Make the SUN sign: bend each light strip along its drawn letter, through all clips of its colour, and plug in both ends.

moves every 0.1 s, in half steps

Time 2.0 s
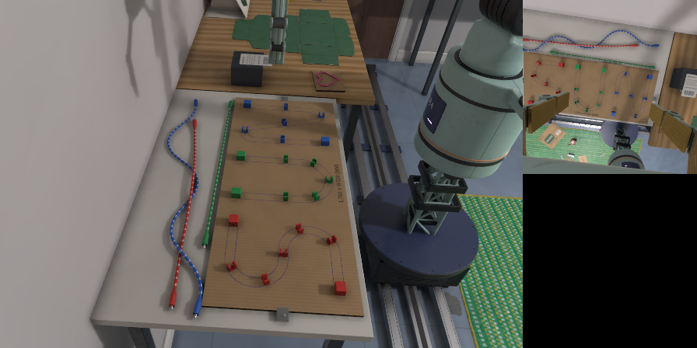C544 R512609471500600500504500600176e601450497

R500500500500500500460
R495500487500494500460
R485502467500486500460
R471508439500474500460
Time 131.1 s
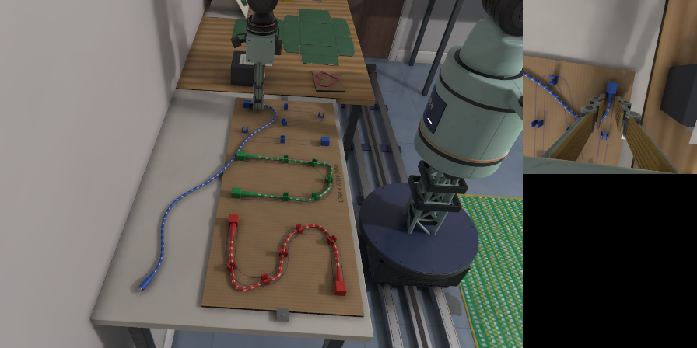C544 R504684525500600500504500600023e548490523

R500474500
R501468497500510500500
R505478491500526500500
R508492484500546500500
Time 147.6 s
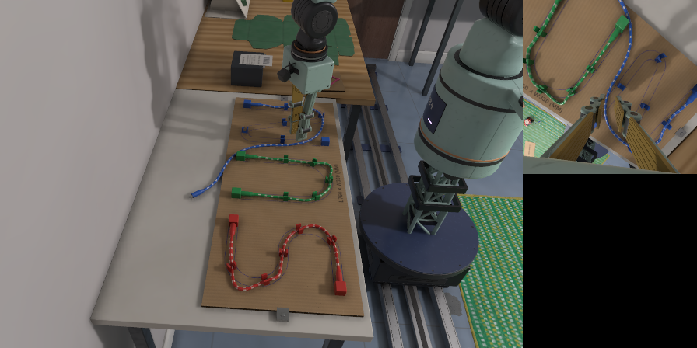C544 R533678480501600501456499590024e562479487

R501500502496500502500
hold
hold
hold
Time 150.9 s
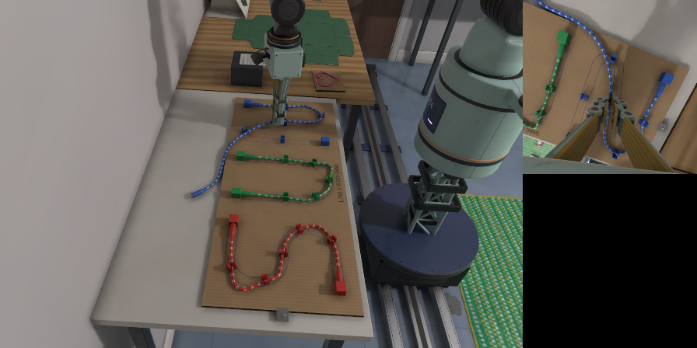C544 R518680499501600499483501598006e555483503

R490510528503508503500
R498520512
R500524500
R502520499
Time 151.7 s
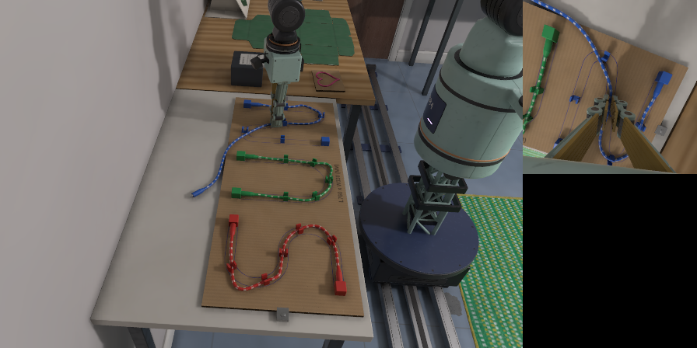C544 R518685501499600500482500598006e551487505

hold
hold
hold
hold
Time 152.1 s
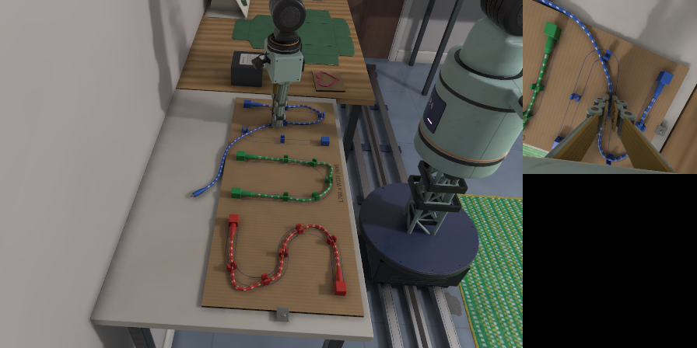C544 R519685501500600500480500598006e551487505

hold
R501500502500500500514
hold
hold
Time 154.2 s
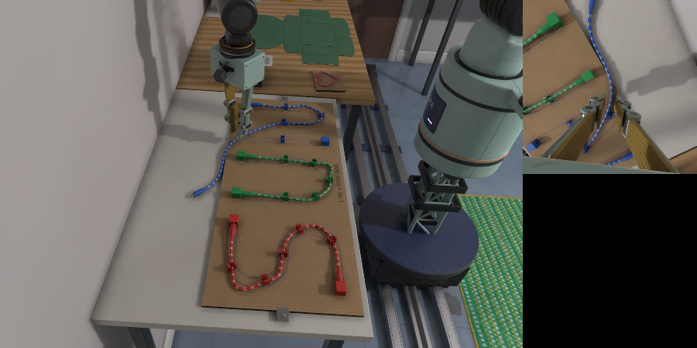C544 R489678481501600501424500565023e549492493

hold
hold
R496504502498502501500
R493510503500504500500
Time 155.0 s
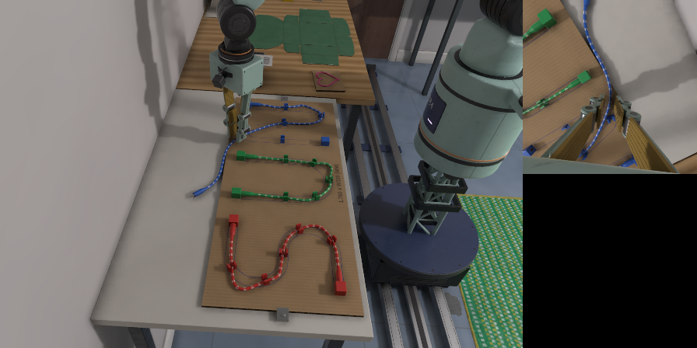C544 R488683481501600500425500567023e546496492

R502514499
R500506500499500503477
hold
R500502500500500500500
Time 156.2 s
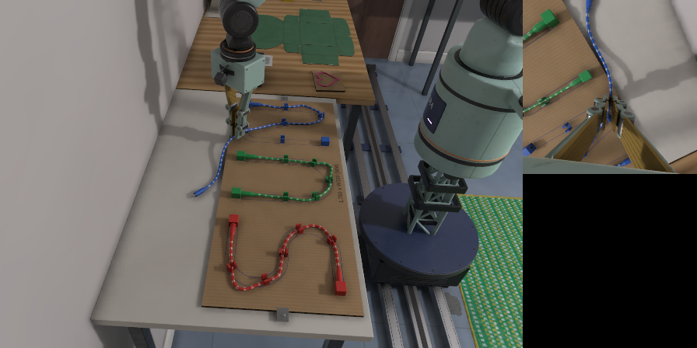C544 R489680481499600500423500564006e547494493

R511496506499462498500
R514498507500452500500
R515498509500446500500
R514500507502446499500
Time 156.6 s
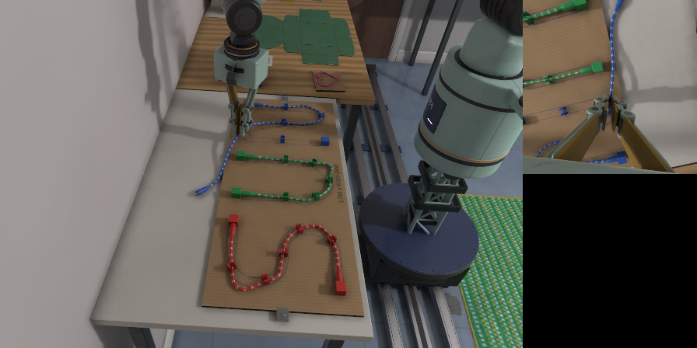C544 R491680482500600500409500541006e548492494

R511500506501456497500
R508502503500468500500
R503510503500482500500
R501520502
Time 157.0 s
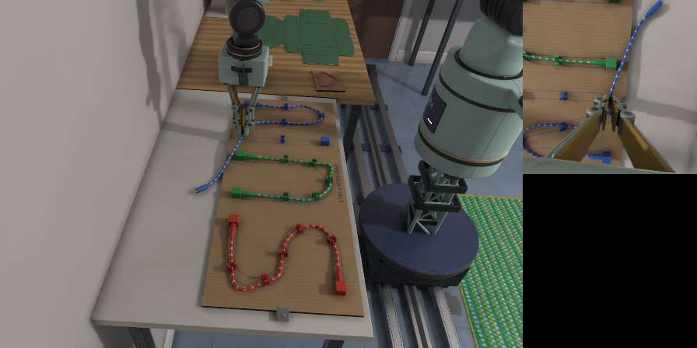C544 R493680483500600500401500512006e548492494

R501524502
R500522500
R501514502501502502500
R500508504500504500500
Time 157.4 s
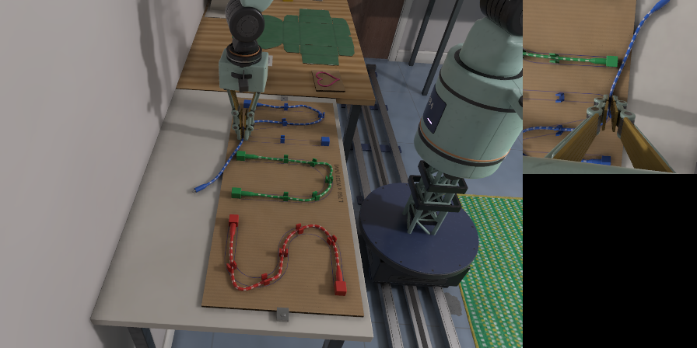C544 R493685484500600500401500513006e546495494

R500502506498508501500
R499502509500510500500
R501500508
R502500504500502500500
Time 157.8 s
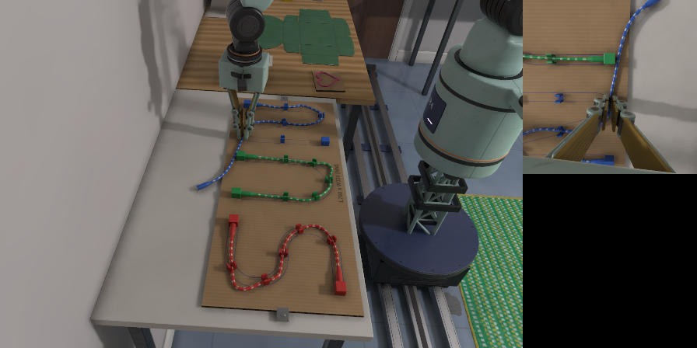C544 R493685485500600500402500518006e546495495

hold
hold
hold
hold
hold
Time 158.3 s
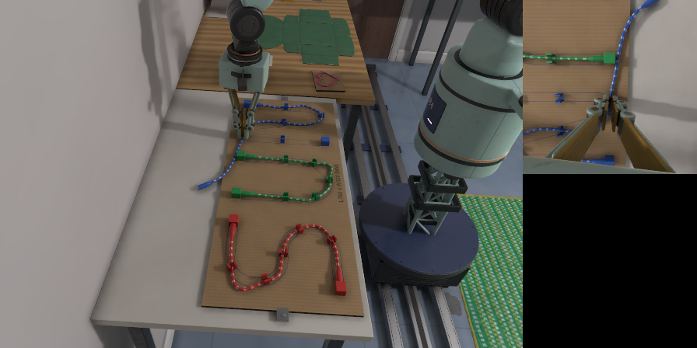C544 R493685485500600500402500518006e546495495

hold
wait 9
R500500500500500500514
hold
hold
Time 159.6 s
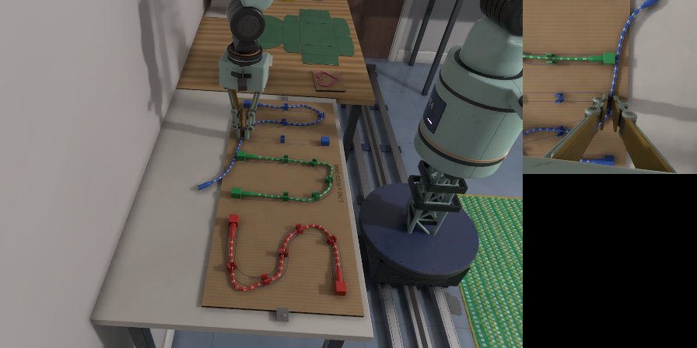C544 R493685485500600500402500518017e546495495

hold
R500502500500500500503
R500486500
R500466500
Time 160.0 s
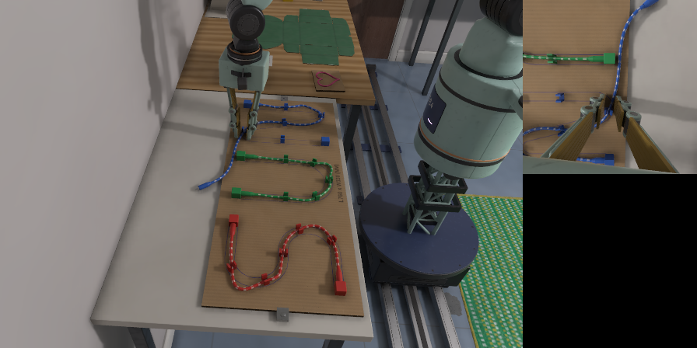C544 R493683485500600500402500518024e547494495

R499450492500502500500
R494450481500504500500
R488450455499506498500
R483448427499508498500
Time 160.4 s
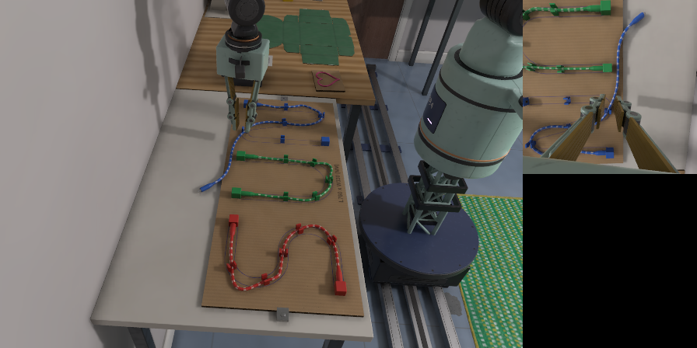C544 R492672479500600500402500521024e552488494

R479460405502510499500
R475480396502510499500
R474510394500510500500
R476532398498510501500
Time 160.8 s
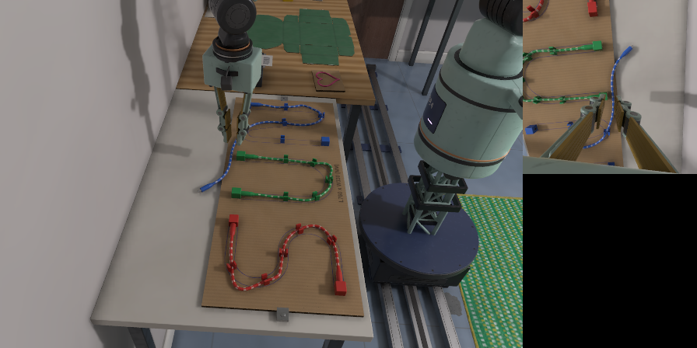C544 R487670458500600501404500528024e554489481

R481546421498508501500
R488550449496506502500
R495536476496504502500
R499516492
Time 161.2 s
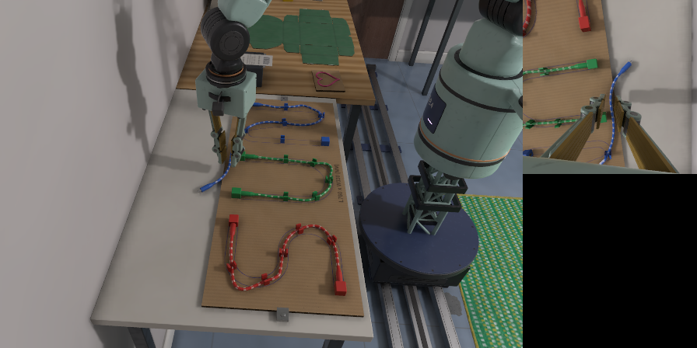C544 R484678448501600501405500532024e550498472

hold
hold
R499502503498492501500
R497504503498484501500
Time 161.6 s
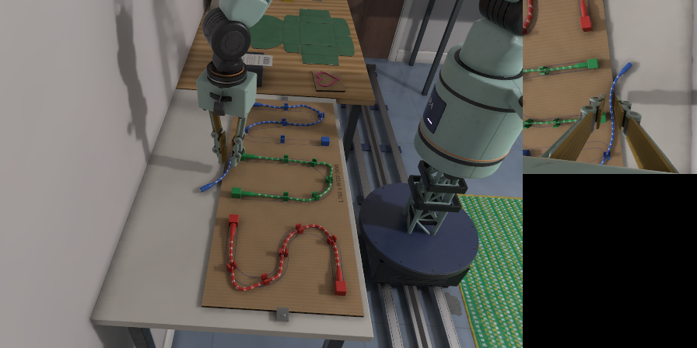C544 R484678449500600500404500529024e550498473

R497506503500480500500
R497510503500480500500
R498518501
R498526501500496500500
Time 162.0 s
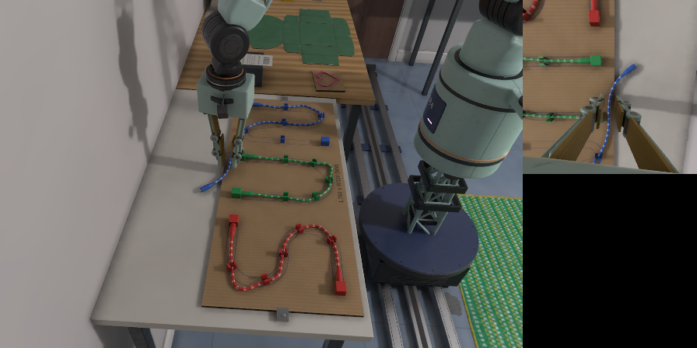C544 R484681449500600500402500518024e549500473

R500528500
R500522500
R501514502
R500506500500500500477
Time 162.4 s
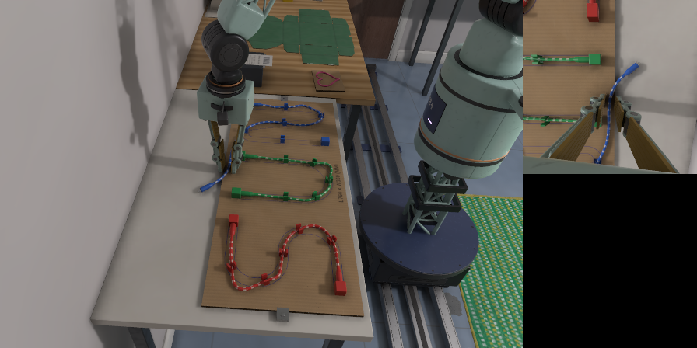C544 R484685449500600500402500518024e546503472

hold
hold
hold
hold
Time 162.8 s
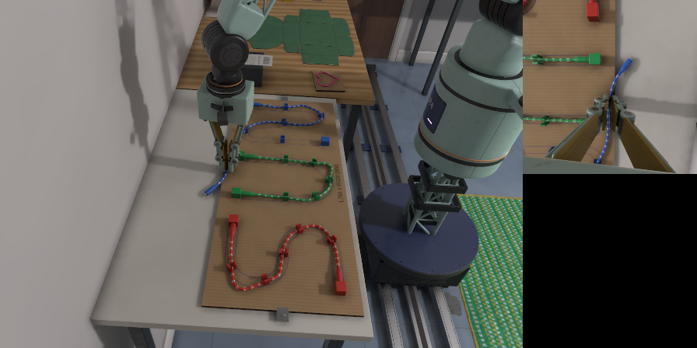C544 R484685449500600500402500518006e546503472

hold
R500498500
R501484502
R503470501500498500500
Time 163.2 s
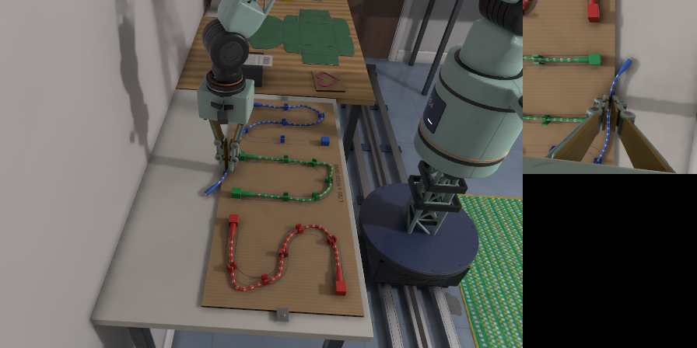C544 R484684449500600500402500518006e547502472

R519468499500486500500
R538478498500470500500
R562490499500450500500
R581496504500436500500
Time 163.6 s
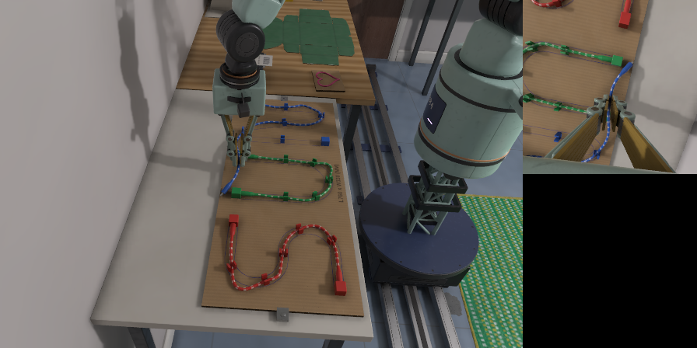C544 R493679449499600500400499492006e552496472

R589500511501428497500
R588498520501428497500
R582500531500428496500
R577500540500428496500
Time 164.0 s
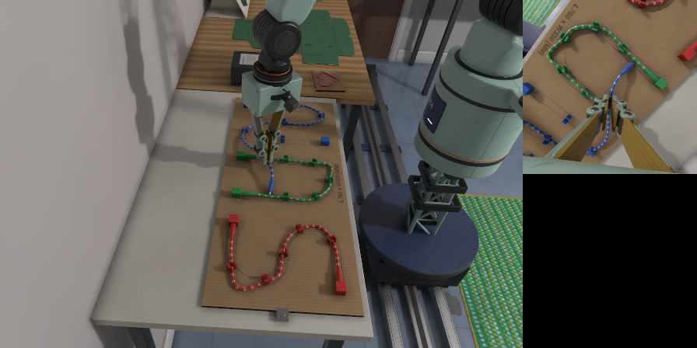C544 R511679454498600500418499443006e558488472

R572500550502428495500
R566500557503428497500
R558500563501428497500
R551500568501428497500
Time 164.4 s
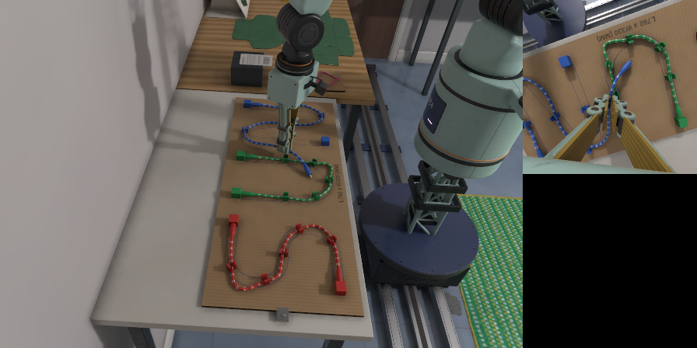C544 R524679466499600499457499410006e561483478

R543500573501428497500
R535502574503430497500
R524500564503442497500
R514502546503458497500
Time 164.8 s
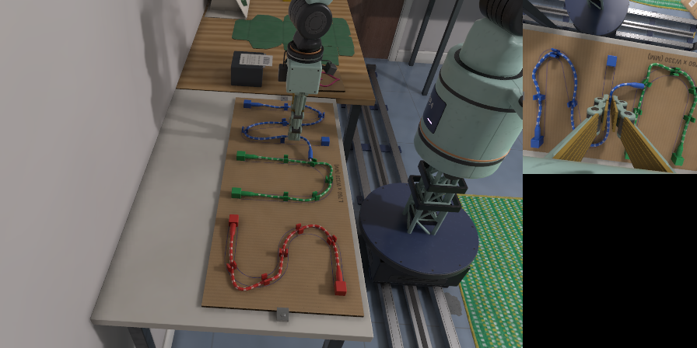C544 R531679480500600499501499400006e561481488

R505514524504476498500
R501526508
R498528501
R498522501500502500500
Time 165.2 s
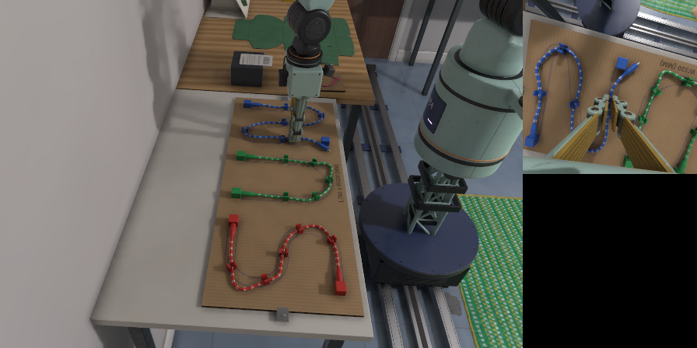C544 R531684482501600501508501400006e557484488

R497514499498504501500
R495506498498508501500
R490502497500514500500
R486500497500518500500
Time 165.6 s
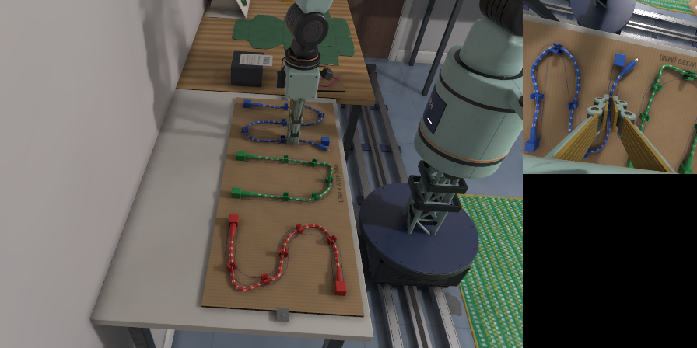C544 R530685481500600500502500400006e556485488

R490502497500514500500
hold
R500500500
hold
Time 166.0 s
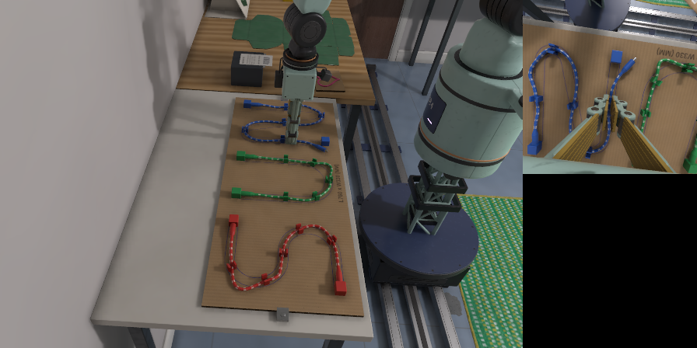C544 R529685481500600500496500400006e556486488

hold
R499500498500524500500
R500500494500542500514
R500500494500534500500
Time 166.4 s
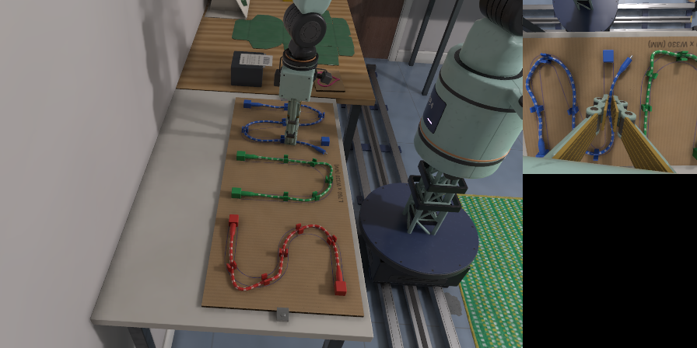C544 R528685480500600500478500403013e556486488

R499500498500514500500
hold
R500498500500500500503
R500480500
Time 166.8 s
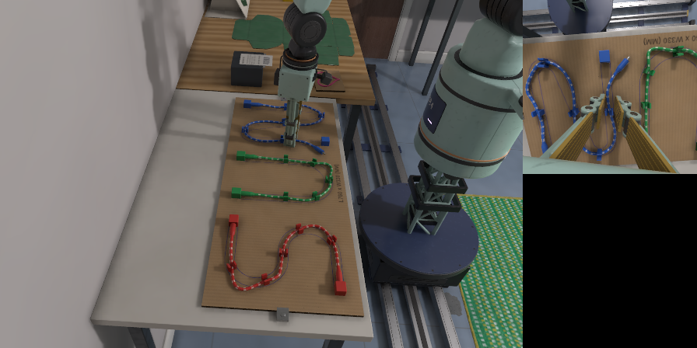C544 R528684480500600500475500403023e556485488

R504464498500502500505
R521462487500516500500
R539476473500534500500
R560488461500552500500
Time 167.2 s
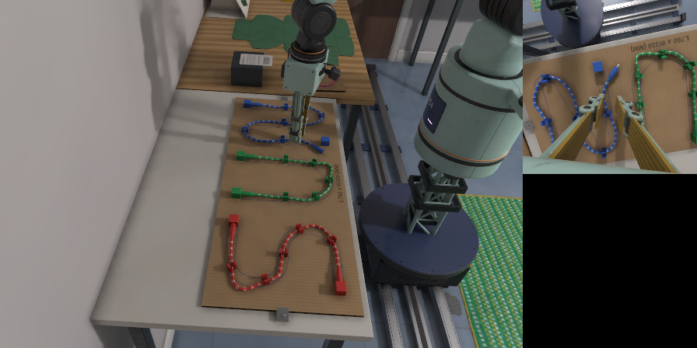C544 R534678477500600500459500409028e562480486

R572490454500564500500
R574496453499562498500
R563504459499554498500
R543506472499538498500
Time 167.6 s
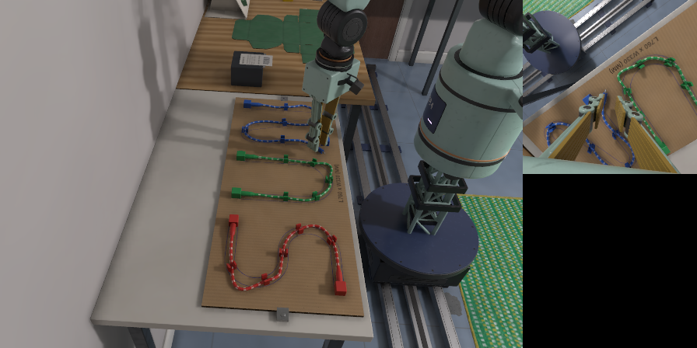C544 R548678468499600500426499433028e568477477

hold
R504500498
hold
hold
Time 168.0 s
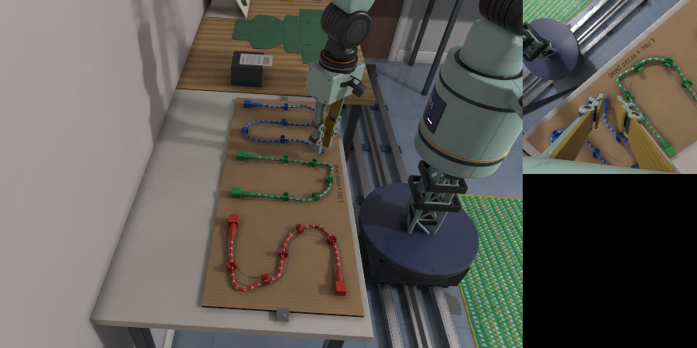C544 R549678467499600500423500436028e569477475

R497502510499496498492
R495504519500492500500
R492506527500490500500
R493510525500490500500
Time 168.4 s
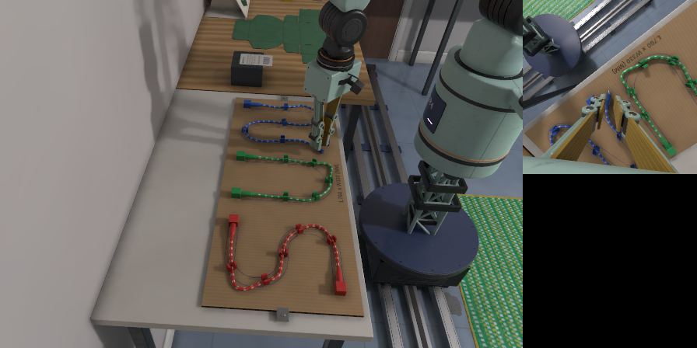C544 R548678470500600500426500432020e567478478

R496518517
R500526504
R500528500
R500524500
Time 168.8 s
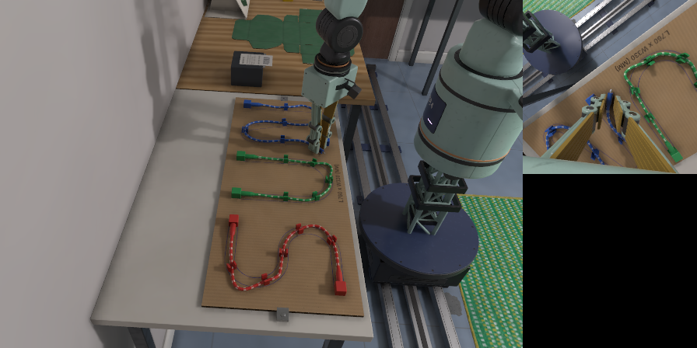C544 R547683472500600500428500431020e563481478

hold
R501510502500500500480
hold
hold
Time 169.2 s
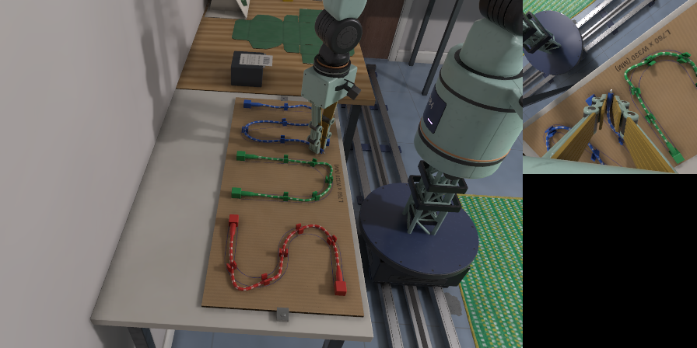C544 R547684472501600500428501431013e562482478

hold
R500506500
hold
R498506501501498502500
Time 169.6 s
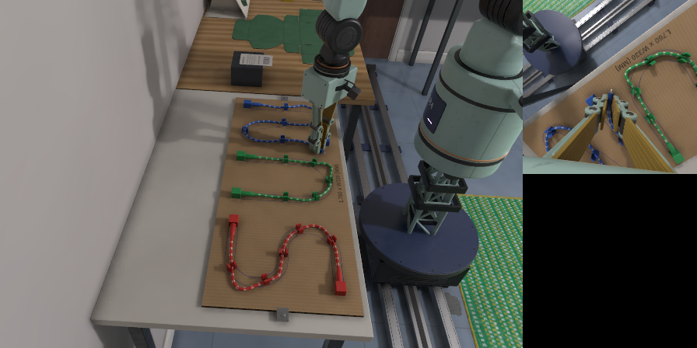C544 R547684472500600500428500430012e562482478

R494504502500494500500
R491502504500490500500
R487502512500474500500
R487502516501458502500
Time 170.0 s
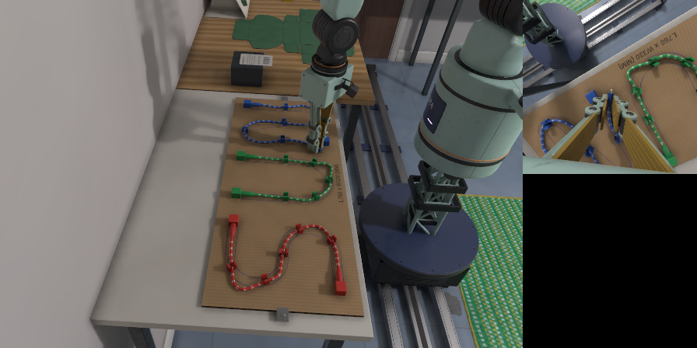C544 R546684474501600500438500421012e561483479

R487500521501448502500
R489500522500444500500
R490500523500442500500
R489500522500442500500
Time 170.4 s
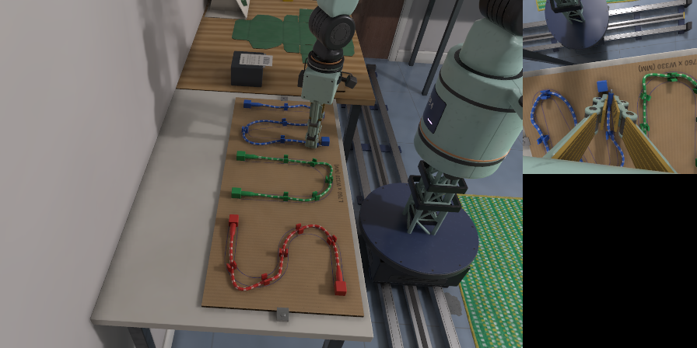C544 R544684478500600500474500403012e560483482

R492500518500452500500
R495500513500464500500
R496500506500482500500
R498500501500494500500
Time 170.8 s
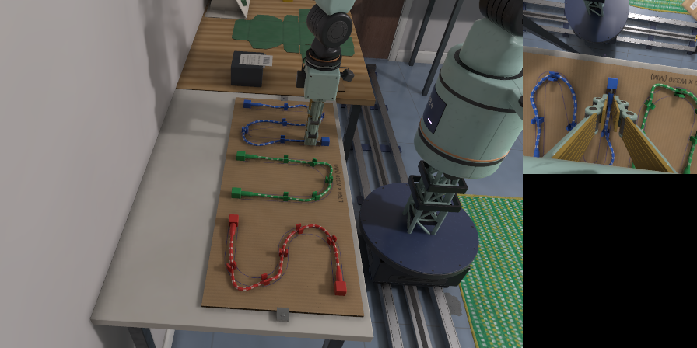C544 R543684480500600500495500400012e559483485

hold
R500500500
hold
R504500500
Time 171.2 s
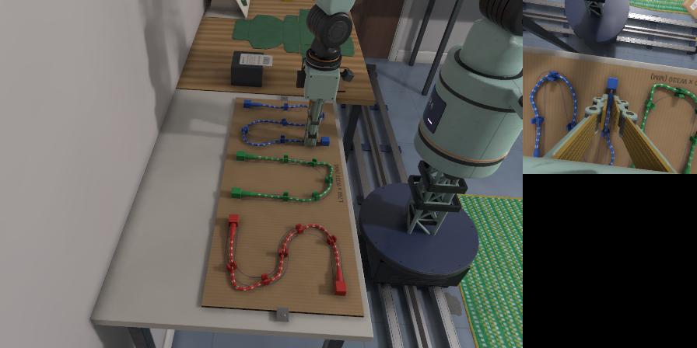C544 R543684480500600500495500400012e559483485

R511500500
R514500498
R514500498
R520502501
